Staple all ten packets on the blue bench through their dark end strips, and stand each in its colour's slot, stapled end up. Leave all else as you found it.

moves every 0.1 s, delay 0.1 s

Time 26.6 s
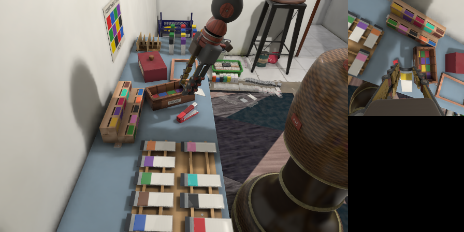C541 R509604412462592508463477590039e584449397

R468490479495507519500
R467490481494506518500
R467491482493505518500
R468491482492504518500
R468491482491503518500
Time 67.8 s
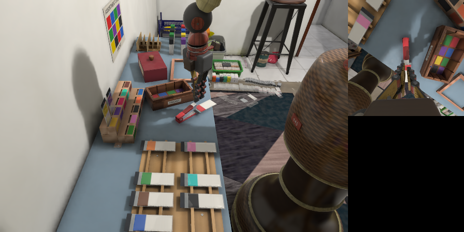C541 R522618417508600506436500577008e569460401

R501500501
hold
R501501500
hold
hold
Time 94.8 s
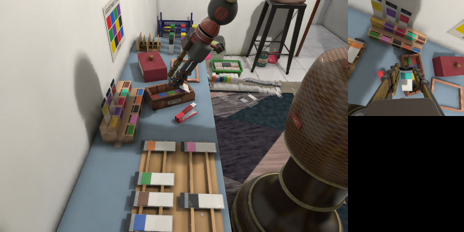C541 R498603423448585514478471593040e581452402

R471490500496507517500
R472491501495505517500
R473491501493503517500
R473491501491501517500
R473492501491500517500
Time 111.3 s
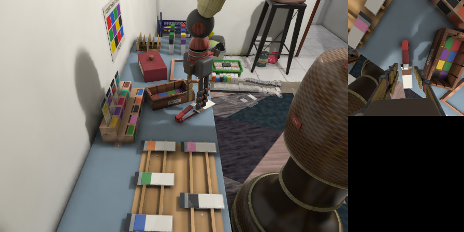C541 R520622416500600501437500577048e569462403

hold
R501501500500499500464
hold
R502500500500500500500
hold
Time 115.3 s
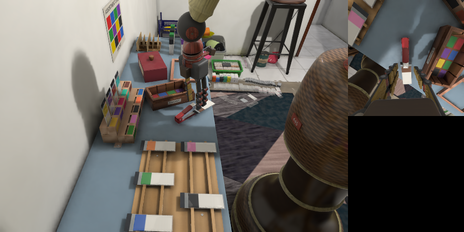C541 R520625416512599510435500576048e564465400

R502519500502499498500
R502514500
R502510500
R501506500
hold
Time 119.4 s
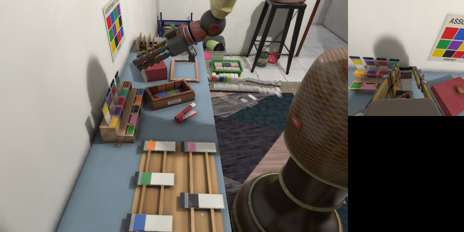C541 R469592436411546507502489599040e573467414

R468498506492500515500
R473503503496500510500
R481506501499500505500
R491505499
hold
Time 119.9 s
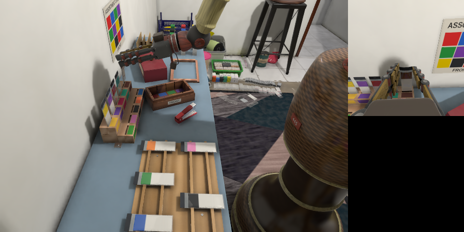C541 R454592440404527502502500600040e565481419

hold
hold
hold
hold
R500500498
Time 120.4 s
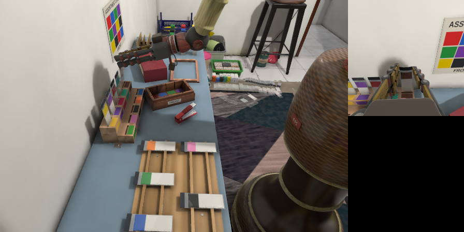C541 R454592440404526502502500600040e564482419

hold
hold
hold
R502504499
R502507499
R502507499
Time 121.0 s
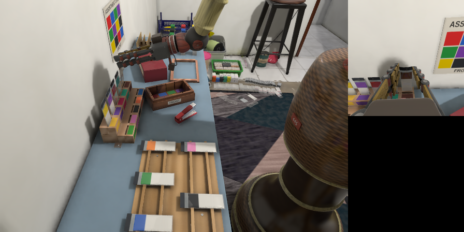C541 R454593439404526502502500600040e564482419

R501504499
R501504499
R501504499
R501507499
R501510499
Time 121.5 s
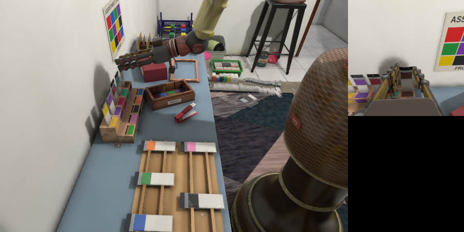C541 R454596439404526502502500600040e563484419

R501513499
R501512499
R502510499
R502508499
hold
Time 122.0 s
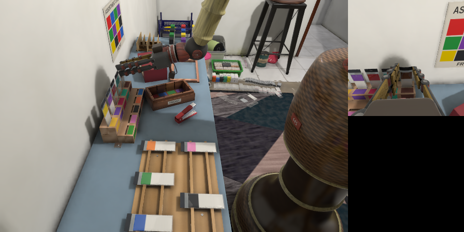C541 R454601439404526502502500600040e561489420

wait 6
R501500499500500500504
hold
hold
hold
hold
hold
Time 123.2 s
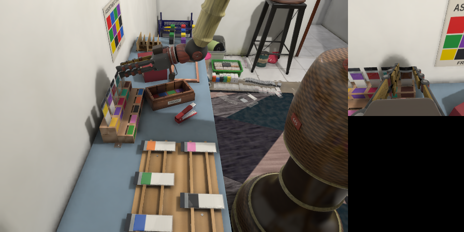C541 R454602439404526502502500600040e561490420

hold
hold
hold
R509497499
R517494496500500499500
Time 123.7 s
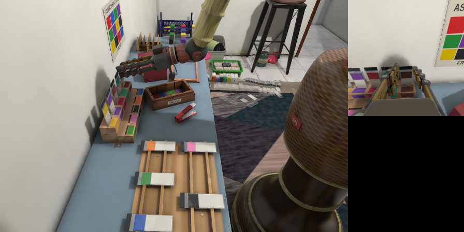C541 R454602439404526502502500600044e561490420

R521494483500501495500
R521496468501502491503
R516501454501503487500
R510506448501503484500
R506507446501502483500
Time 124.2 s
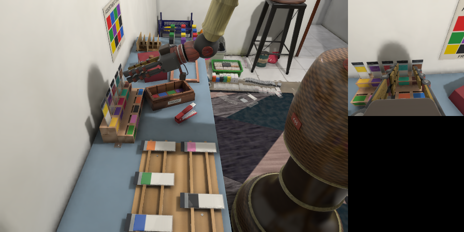C541 R463601425409540506506499600044e565479411

R506507446500500483500
R507507446499499483500
R508507447498498483500
R507506448497497484500
R506506449496496484500
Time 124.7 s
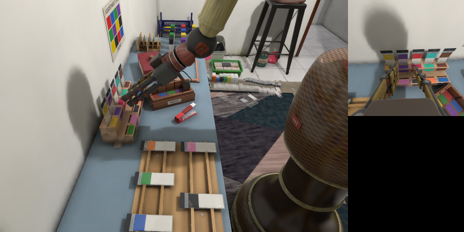C541 R466605396425566505505498600047e566468391

R506508449495496483500
R506508449495497483500
R506508448496498483500
R505507448497498483500
R505508448498499482500
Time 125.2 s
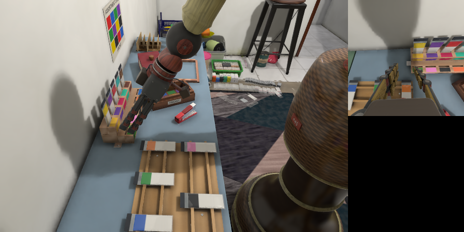C541 R469609368449586496500505600047e565464378

R505507446499499483500
R506508446500500483500
R506509448500500483500
R505509449501500484500
R505509449502501484500
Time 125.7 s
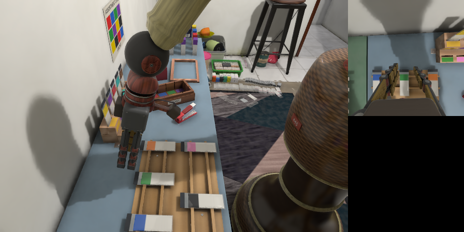C541 R471613340478598496502505600047e559471363

R506509449503501485500
R506510449503500485500
R505511452501500486500
R505513457500500487500
R504516473499500491500
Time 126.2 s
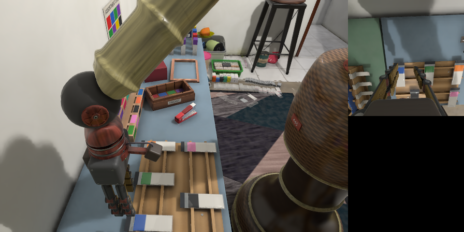C541 R473618312506600500503499600047e551488347

R502517489499500496500
R501511499
hold
R501500501
hold
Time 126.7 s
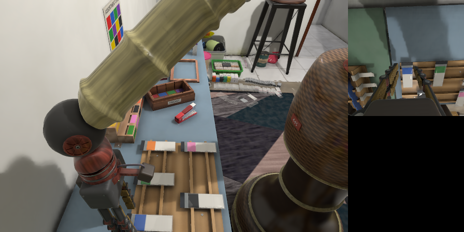C541 R474624307512599500503500600047e548499342

hold
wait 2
R500500503
hold
R501500502
hold
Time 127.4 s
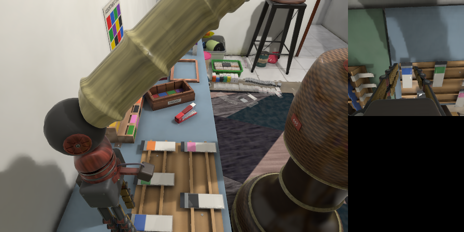C541 R473624308512599500503500600047e548499343

hold
R501504502
R501509502
R502513503
R502513502
R502511502
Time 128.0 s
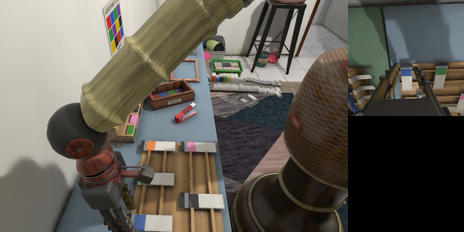C541 R474627308512599500503500600047e547502343

R501508501
hold
R501501501
R501500501500500500492
hold
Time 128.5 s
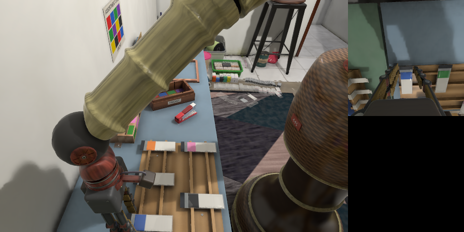C541 R474630308512599500503500600047e547504343

hold
hold
hold
hold
hold
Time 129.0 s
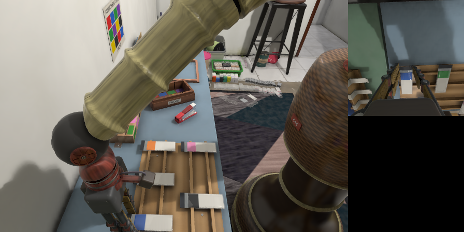C541 R474631308512599500503500600040e547504343

hold
R502492502
R503484505
R509479518499497500500
R516482533499494500500
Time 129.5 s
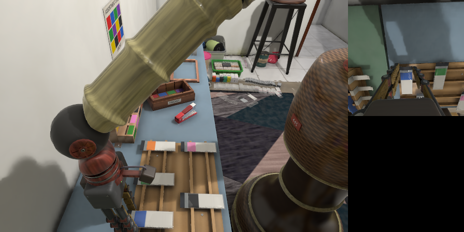C541 R474626310512599500503500600040e547501343

R521488544500493501500
R523494548500492501500
R524497550500491500500
R524497550500491500500
R524497549500491500500
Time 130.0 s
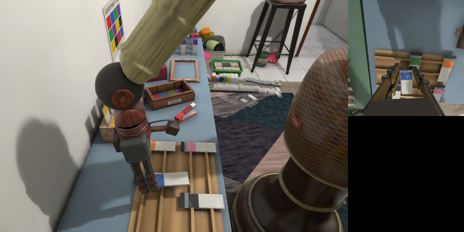C541 R486621333511599500488501599040e552483354

R524497549500491500500
R524497549501491500500
R524497550501491500500
R523497550500491500500
R523497549500491500500
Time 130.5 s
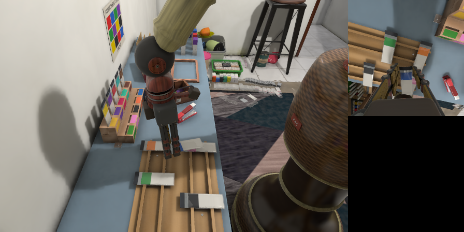C541 R498620359509600502472501596040e558472368

R524497549500491500500
R524497549501491500500
R524497549501492500500
R523497549500492501500
R523498549500491501500
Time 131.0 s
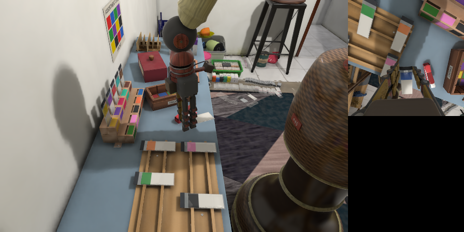C541 R511618385508600503457501590040e564464382

R523498549501491500500
R524498549501491500500
R524498549500491500500
R523500548500492500500
R520505545501492500500
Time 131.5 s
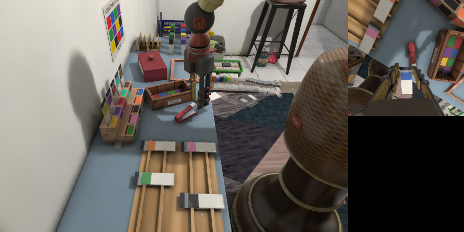C541 R523617411506600503442501582040e570459397

R514519532501494500500
R508532517501497500500
R502533506501499500500
R499524500
R500511499
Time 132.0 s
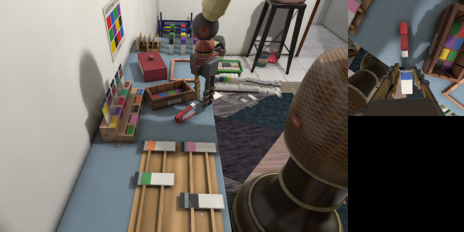C541 R528628423506600504436501577040e568465407

hold
R501500499
hold
hold
hold
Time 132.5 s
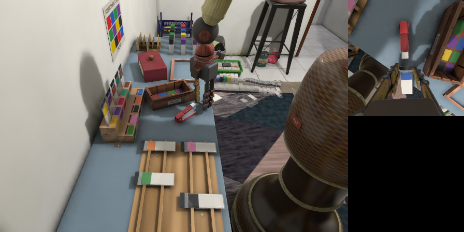C541 R528630423505600504436500577040e567467407

hold
R501501499
hold
R501501499
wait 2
R497501496
R492502492
R488503489
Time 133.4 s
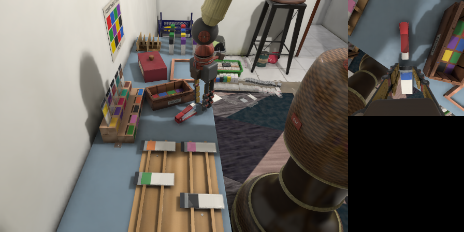C541 R527630422505600504437500577040e566467407

R487504488
R489504490
R492505493500500500507
hold
R500501499
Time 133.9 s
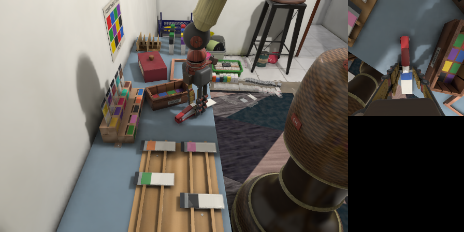C541 R521632417506600505437500577040e563470403

hold
hold
hold
hold
hold
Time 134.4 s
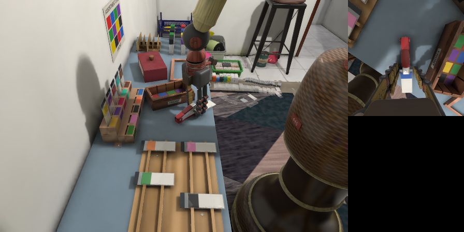C541 R521632416506600504437500577047e563471403

hold
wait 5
R500490499499500502500
R499479498497500503462
R498471498497500504500
R498473498497500504500
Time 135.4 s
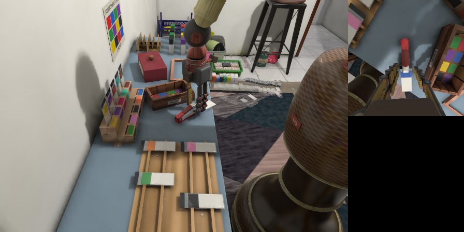C541 R520628416503600503436500577047e565467403

R499483498
R500495499
hold
R500501500500500500471
R501500500
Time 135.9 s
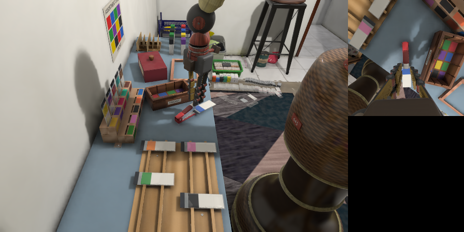C541 R520620415500600500436500577020e570461403

hold
hold
R501502500
R502506501
R504510502
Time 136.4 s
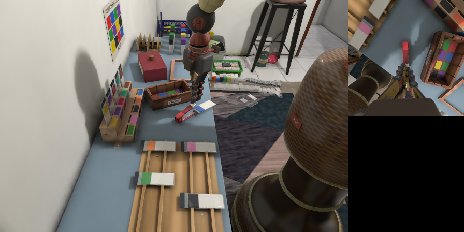C541 R520620415500600500436500577000e570461403

R505513503
R504514503
R504515502
R505517501
R506517500
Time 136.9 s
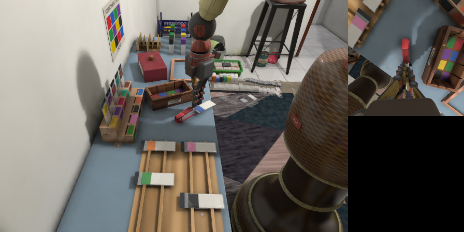C541 R521627417500600500436500577000e567465405

R507520499
R507520499500500498500
R507518499
hold
hold
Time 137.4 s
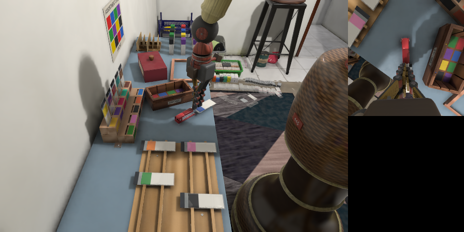C541 R522628417497600499436499577000e567467406

R504507499
R500496499
R498486498
R497481496501500499538
R499480497504500496500
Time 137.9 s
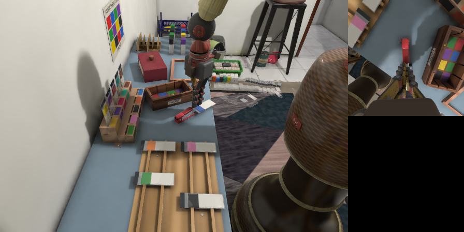C541 R521626417500600500436500577000e568465405

R501486499506500493540
R500494501505500494540
R499498501502500497540
R501500501501500499540
R502500500500500500533
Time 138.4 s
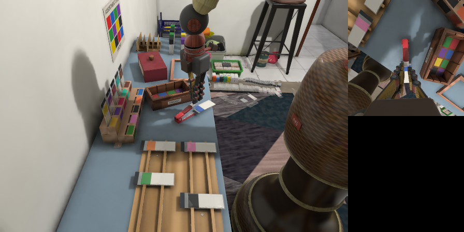C541 R520619416508599506436500577014e568462401

R502501500
R501501500
hold
hold
hold
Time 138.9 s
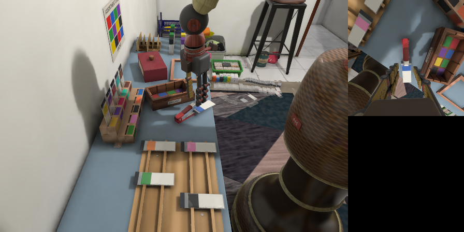C541 R520619416509599506436501577047e568462401

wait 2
R501505500501500500500
R501511500502500498500
R501519501503500496500
R500524501504500496500
R502524500503500497500
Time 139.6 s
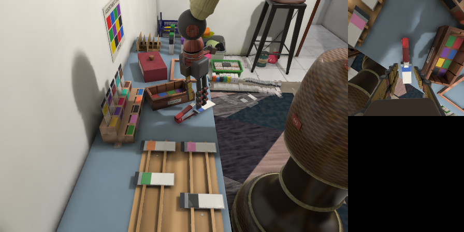C541 R520623416511599509436500577047e565466400

R501519500502500498500
R501513501
R501510500
R501506500
hold
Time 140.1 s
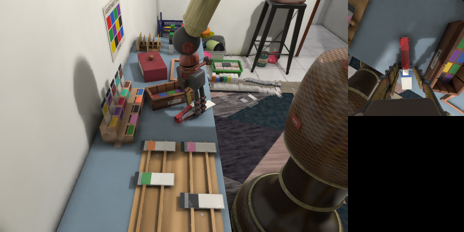C541 R520632416515598512437501577047e559473399

hold
R501500500500500500492
hold
hold
hold
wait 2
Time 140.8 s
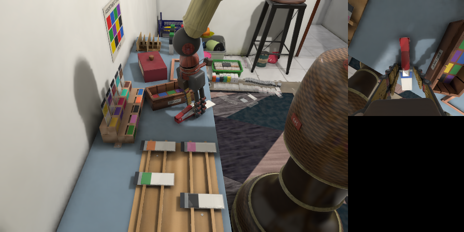C541 R520633416515598512437501577044e559474399

hold
hold
R507498505500500501497
R513493510500500501496
R518481514499500502500
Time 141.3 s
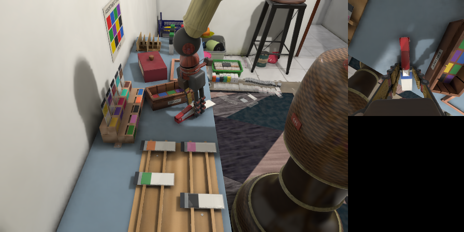C541 R521633417515598512437500577038e560473400

R517469515497501504500
R509458511495503507500
R497455506493504510500
R485463505495506513500
R478477506498507516500
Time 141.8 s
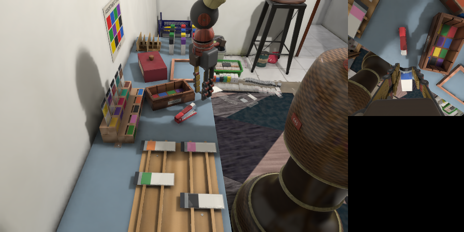C541 R526615423504600505439499579037e574457405

R473486507501508517500
R473489507502509517500
R474491506503510517500
R475492506502510517500
R475492506502510517500
